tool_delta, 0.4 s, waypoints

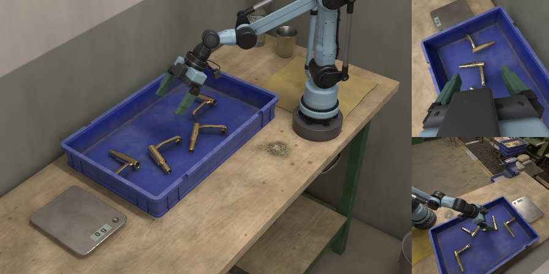R -116 1031 1427, -54 78 -31, -57 -7 82, 94. Camera 1213, -1 63 77, 100 1 0

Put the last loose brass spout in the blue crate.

done
